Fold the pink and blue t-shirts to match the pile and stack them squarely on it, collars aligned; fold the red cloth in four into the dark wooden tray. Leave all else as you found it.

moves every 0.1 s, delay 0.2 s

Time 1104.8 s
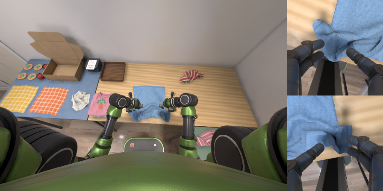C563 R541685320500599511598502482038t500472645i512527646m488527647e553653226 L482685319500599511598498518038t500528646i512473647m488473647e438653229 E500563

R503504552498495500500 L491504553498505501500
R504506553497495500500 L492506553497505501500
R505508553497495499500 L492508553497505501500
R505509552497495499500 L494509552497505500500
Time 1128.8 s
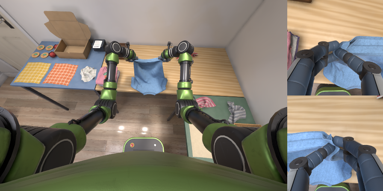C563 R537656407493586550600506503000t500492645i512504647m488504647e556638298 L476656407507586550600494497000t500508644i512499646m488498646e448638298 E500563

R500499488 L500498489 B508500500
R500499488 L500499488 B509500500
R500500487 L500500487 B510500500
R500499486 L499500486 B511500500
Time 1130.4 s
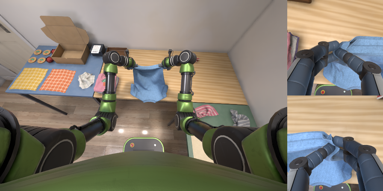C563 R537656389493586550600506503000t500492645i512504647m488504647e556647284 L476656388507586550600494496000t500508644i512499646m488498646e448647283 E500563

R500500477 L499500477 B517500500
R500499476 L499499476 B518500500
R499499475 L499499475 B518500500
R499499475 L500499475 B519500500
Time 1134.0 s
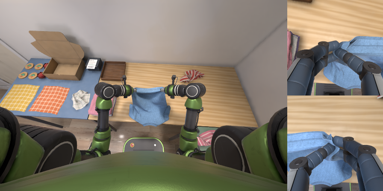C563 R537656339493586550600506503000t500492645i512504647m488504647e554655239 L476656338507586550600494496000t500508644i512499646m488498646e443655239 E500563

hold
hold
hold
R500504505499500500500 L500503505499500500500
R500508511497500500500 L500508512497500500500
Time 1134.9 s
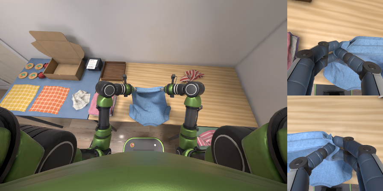C563 R537658342493588548600506503000t500492645i512504647m488504647e554655242 L476658342507588548600494497000t500508644i512499646m488498646e444655243 E500563

R501526534493501499500 L501526534492499501500
R501526533492501500500 L501526533492499501500
R501526533492500499500 L501527533492500501500
R500527533492500499500 L501527533492500501500
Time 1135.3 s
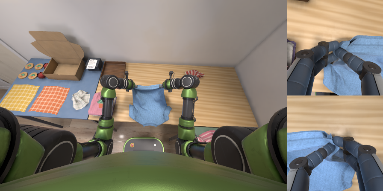C563 R537667352494591541600505502000t500492645i512504647m488504646e555655252 L476667352506591540600495498000t500508644i512499646m488498646e445655253 E500563

R500528533492500499500 L501528533492500501500
R500528533491501499500 L501528533491500501500
R501528532491501499500 L501528533491499501500
R501528532491500498500 L501528532491499501500
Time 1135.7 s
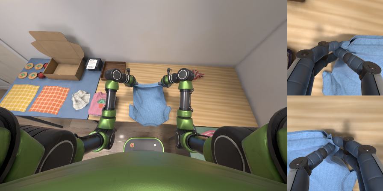C563 R537676363495595532600504501000t500492645i512504647m488504646e555653264 L476676363505595532600496498000t500508644i512499646m488498646e446653265 E500563

R501529531491500498500 L501529532491499502500
R501529532491500498500 L501529531491500502500
R501529531490501499500 L501529531490500502500
R502529531490501499500 L500530531490500501500
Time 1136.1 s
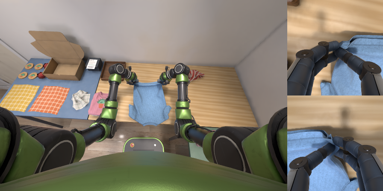C563 R538685373497598522600503501000t500492645i512504647m488504646e555649277 L477685373503598521600497500000t500508644i512499646m488499645e448649277 E500563

R502530531490500499500 L500530531489500501500
R502530530490500499500 L500530530490500501500
R502526525491500499500 L500525525491500501500
R502520519493500499500 L500520519493500501500
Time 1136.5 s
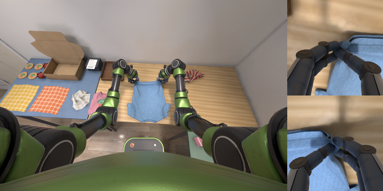C563 R538695383499599510600501500000t500492645i512504647m488504646e555643291 L477696383501600510600499500000t500508644i512499646m488499645e449642292 E500563

R502511511496500499500 L500511510
L500505504
hold
R500499499
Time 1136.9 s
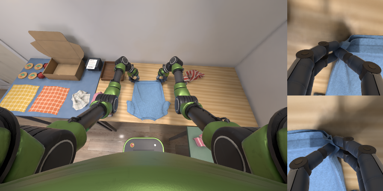C563 R539703390500600501600500500000t500492645i512504647m488504646e555634304 L477703390500600500600500500000t500508644i512499646m488499645e450633304 E500563

hold
hold
R500501499 L499501500
R500503499 L499502500
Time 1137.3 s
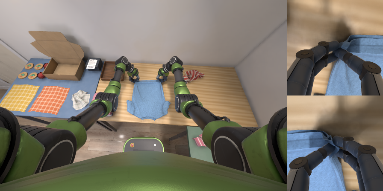C563 R539703391500600501600500500000t500492645i512504647m488504646e555633305 L477704391500600500600500500000t500508644i512499646m488499645e450632306 E500563

R500504499499500500500 L499503500
R501505499 L500504500
R501505500 L500504500
R501505500 L500504500
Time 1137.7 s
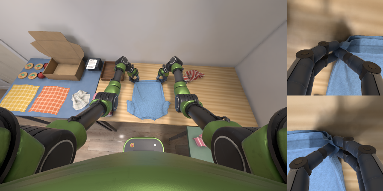C563 R539705391500600500600500500000t500492645i512504647m488504646e555633305 L477704391500600500600500500000t500508644i512499646m488499645e450632306 E500563

R500503500
R500501499
hold
hold
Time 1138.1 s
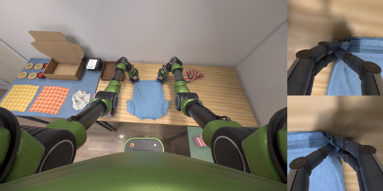C563 R539706391500600499600500500000t500492645i512504647m488504646e555632307 L477706392500600500600500500000t500508644i512499646m488499645e450631307 E500563

hold
L499500498499499500500
R500498499t500522487i500483490m500483490 Lt500478488i500517490m500514492
R501498498501500500500t500504496i500500497m500501497 L499500498t500496496i500499497m500497498
R502498498t500487501i500517500m500517500 L498499498t500514501i500485500m500481501
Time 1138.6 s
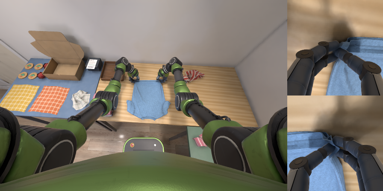C563 R539707391500600500600500500000t500492645i512504647m488504646e555632307 L477706391500600500600500500000t500508644i512499646m488499645e450631307 E500563

R503499498t500482501i500521500m500521500 L497499498t500519502i500478500m500481501
R504499499t500479502i500521501m500521501 L496499498t500521503i500476501m500478502
R504499499t500489501i500511501m500511501 L495499499t500510501i500486501m500488501
R505498499t500497500i500503500m500504500 L495498499t500503500i500495500m500494500
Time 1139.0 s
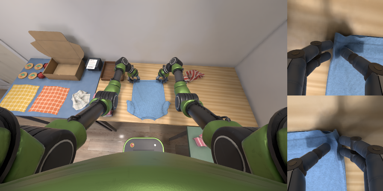C563 R540706391500600500600500500022t500480645i512519646m488519646e556633306 L476706391500600499600500501020t500521645i512484646m488483646e450631307 E500563

R504498499t500501500 L495498499t500499500m500499500
R505498499m500499500 L495498499
R505498498 L495498498
R506498498 L494498498
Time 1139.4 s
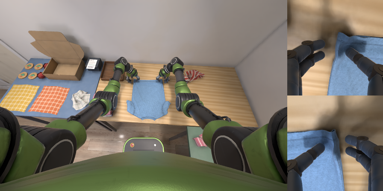C563 R542706391500600500600500500035t500473645i512525646m488525646e556632306 L475706391500600499600500501035t500527646i512475646m488475646e450631307 E500563

R507497498 L492497498
R509495499 L491495499
R510491499 L489492499
R511488499 L489487499
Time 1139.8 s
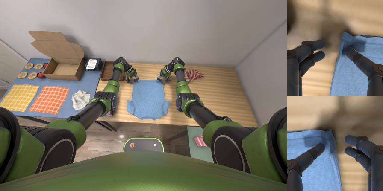C563 R543706391500600500600500500034t500474645i512525646m488525646e557633306 L473706391500600499600500501034t500526646i512475646m488475647e449631307 E500563

R510482498 L490482499
R507478498 L492478498
R500479498 L495479495
R493483498 L497484491
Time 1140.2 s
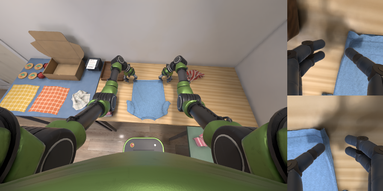C563 R547702391500600500600500500034t500474645i512525646m488525646e558633305 L469702391500600500600500501034t500526646i512475646m488475647e447632306 E500563

R482488499 L498488484
R473490499 L499490477
R462492498 L498492468
R455492497 L498492461
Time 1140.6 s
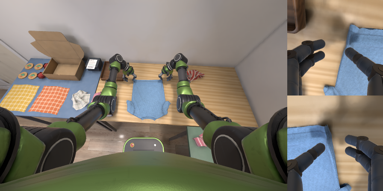C563 R544697391500600500600500500034t500474645i512525646m488525646e558634304 L468697388500600500600500501034t500526646i512475646m488475647e447635303 E500563

R447493497 L497493454
R442494497 L497494450
R438496498 L497496446
R435497498 L497497444
